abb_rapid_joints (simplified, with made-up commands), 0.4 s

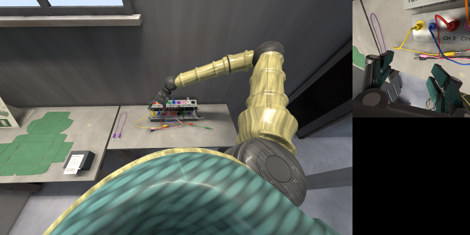R joints 98 59 59 116 106 38 -89, 650 -182 178, 7 54 -84, -73 -54 -42, 80. Torso joints 818. Base. Head -30 54. Camera 113 -38 836, 50 -29 -81, -51 -86 0
MoveAbsJ [98.1,59.3,58.8,115.6,105.6,38.1,-89.5], v10, fine, tool0;
g_MoveTo 79.9;
Set_torso [818.1];
Set_base [0.0,0.0,0.0];
Set_head [-30.5,54.4];

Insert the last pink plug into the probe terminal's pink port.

MoveAbsJ [94.2,60.6,58.9,116.7,109.2,28.7,-80.1], v80, fine, tool0;
Set_head [-30.3,54.3];
